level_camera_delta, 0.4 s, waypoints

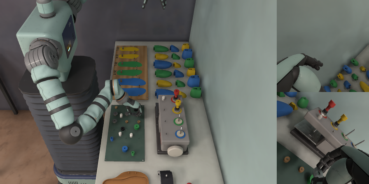R -21 940 808, 0 100 -1, 98 0 -19, 20, tips 13 21 104, 20 54 106, 6 53 106. L 75 526 1139, 0 100 0, -100 0 1, 81, tips 13 10 103, 18 -89 104, 3 -90 105. Base. Camera 1873, 0 70 72, 100 0 0

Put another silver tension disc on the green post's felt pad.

R583441473500500500485t501506499i500498499m500495498 L501500500 B500500500
